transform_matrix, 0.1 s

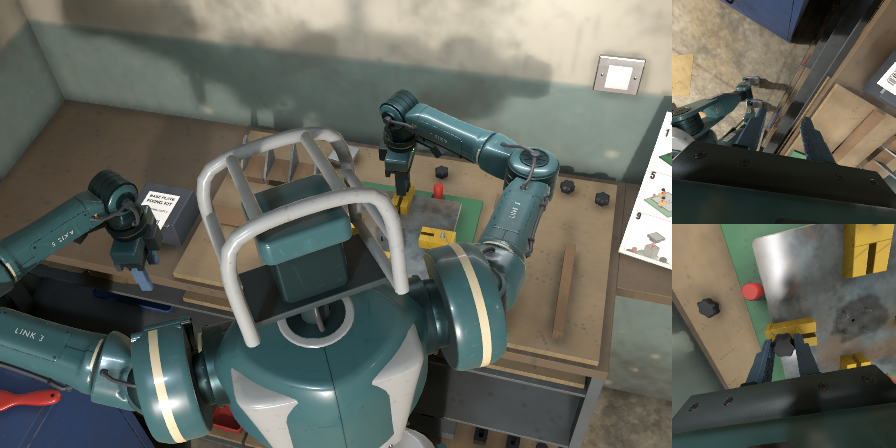R 546 -260 100, 0 -1 -100, -88 47 0, 28. L 366 265 221, 0 0 -100, 96 -27 0, 48. Base. Camera -535 24 1280, 65 -8 -76, -22 -97 -9
right matrix: -0.469 -0.883 -0.002 0.546 -0.883 0.469 -0.007 -0.260 0.007 -0.001 -1.000 0.100; gripper: 0.028
left matrix: 0.273 0.962 -0.003 0.366 0.962 -0.273 -0.003 0.265 -0.004 -0.002 -1.000 0.221; gripper: 0.048
base: 0.000 0.000 0.000

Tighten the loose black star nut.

right matrix: -0.483 -0.875 -0.002 0.546 -0.875 0.483 -0.007 -0.260 0.007 -0.002 -1.000 0.100; gripper: 0.019
left matrix: 0.273 0.962 -0.003 0.365 0.962 -0.273 -0.003 0.265 -0.004 -0.002 -1.000 0.221
